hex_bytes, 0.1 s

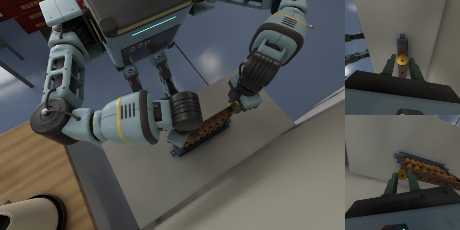R 26 578 165, 0 100 0, 49 0 87, 27. L 216 579 281, 0 100 0, 31 0 -95, 36. Base. Camera 1595, -1 92 39, 100 1 0

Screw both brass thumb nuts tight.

800800800800800800FFF8018047FE7FD8027F1FFF800800800
